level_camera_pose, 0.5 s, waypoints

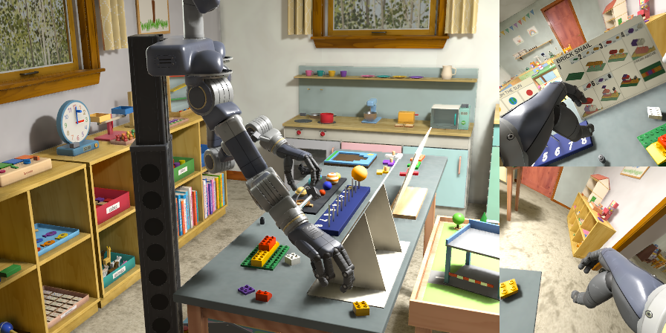R 164 570 1121, 23 97 -9, 63 -22 -74, 46, tips 15 16 124, 24 78 126, 7 77 125, -10 40 66, -22 39 60. L 150 530 1696, 18 92 -35, -88 31 35, 46, tips 15 -16 124, 23 -77 125, 7 -78 125, -10 -40 66, -21 -39 59. Base. Camera 1444, -1 27 96, 100 3 0
R541643530523597491563478426046t500500500i500500500m500500500r500500500l500500500 L538633674518592465412531535046t500500500i500500500m500500500r500500500l500500500 B500500500

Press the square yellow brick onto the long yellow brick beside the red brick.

R550647544516598513595488470047l501500499 L537633674518592465412531535046r500500499
